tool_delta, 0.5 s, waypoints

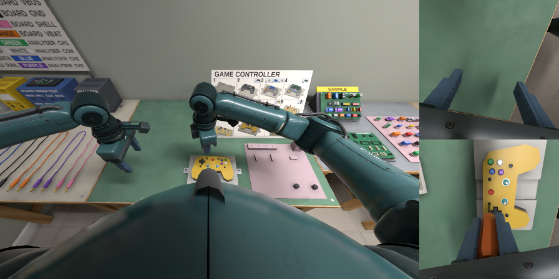R -11 418 297, 2 100 0, 21 0 -98, 19. L -258 407 243, 0 100 0, -1 0 -100, 74. Base. Head 0 52. Camera 535, 0 78 62, 100 0 0

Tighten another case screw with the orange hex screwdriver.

R500500496500499490481 L500500500 B500500500
